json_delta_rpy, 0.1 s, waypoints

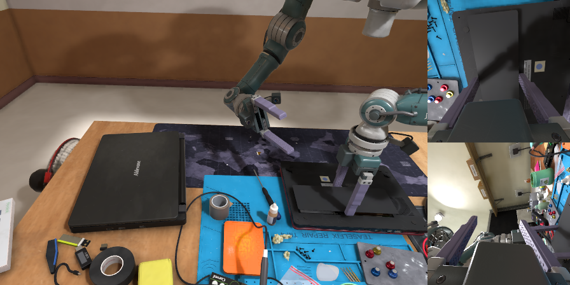R 263 -52 197, 31 94 15, -24 23 -94, 80. L 174 78 54, 0 0 -100, -67 -74 0, 75. Camera 702 230 524, -53 -62 -58, -77 64 2

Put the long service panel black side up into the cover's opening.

{"right": {"position": {"x": 0.0, "y": -0.1, "z": 0.0}, "rotation": {"roll": -0.6, "pitch": 0.1, "yaw": 0.3}}, "left": {"position": {"x": -0.1, "y": 0.7, "z": -11.7}, "grip": 0.81}}
